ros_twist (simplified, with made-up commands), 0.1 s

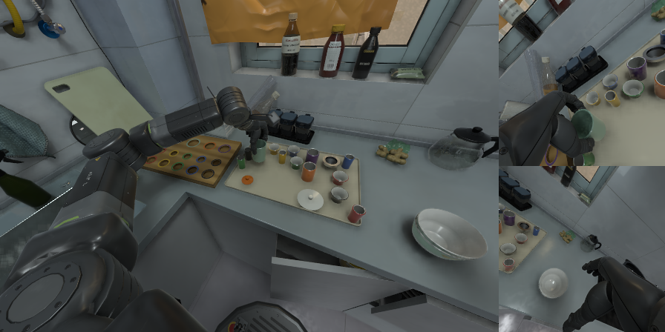R 444 -255 1054, 0 0 -100, 100 0 0, 96, tips 15 -12 123, 21 106 124, 4 106 125, -13 107 122, -28 104 102. L 561 294 897, 0 0 -100, -100 -8 0, 49, tips 15 -14 124, 24 -78 125, 6 -78 125, -10 -42 57, -22 -42 51. Base. Head 32 37. Camera 145 46 1273, 58 42 -70, 52 -85 -8

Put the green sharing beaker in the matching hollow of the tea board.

right_twist: {linear: {x: 0.000, y: 0.000, z: 0.000}, angular: {x: 0.00, y: 0.00, z: 0.00}}
right_gripper: {position: 0.096}
right_thumb: {thumb_x: 0.000, thumb_y: 0.000, thumb_z: 0.000}
right_index: {index_x: 0.000, index_y: 0.000, index_z: 0.000}
right_middle: {middle_x: 0.000, middle_y: 0.000, middle_z: 0.000}
right_ring: {ring_x: 0.000, ring_y: 0.000, ring_z: 0.000}
right_little: {little_x: 0.000, little_y: 0.000, little_z: 0.000}
left_twist: {linear: {x: -0.007, y: 0.064, z: 0.097}, angular: {x: 0.00, y: 0.01, z: 0.09}}
left_gripper: {position: 0.034}
left_thumb: {thumb_x: 0.000, thumb_y: 0.000, thumb_z: 0.000}
left_index: {index_x: 0.000, index_y: 0.000, index_z: 0.000}
left_middle: {middle_x: 0.000, middle_y: 0.000, middle_z: 0.000}
left_ring: {ring_x: 0.000, ring_y: 0.000, ring_z: 0.000}
left_little: {little_x: 0.000, little_y: 0.000, little_z: 0.000}
cmd_vel: {linear: {x: 0.000, y: 0.000}, angular: {z: 0.00}}
head: {pan: 0.00, tilt: 0.00}
